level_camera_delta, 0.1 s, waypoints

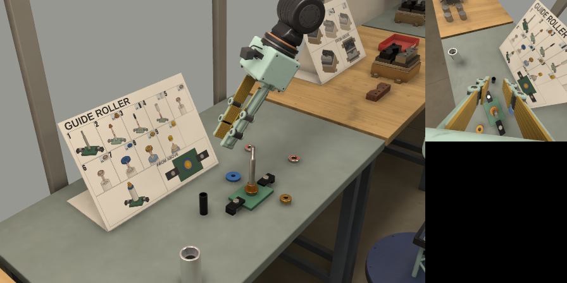R 27 589 1011, -50 85 -17, -33 0 94, 40. Camera 816, -1 52 86, 100 1 0

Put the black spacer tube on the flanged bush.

R470590480500502501500
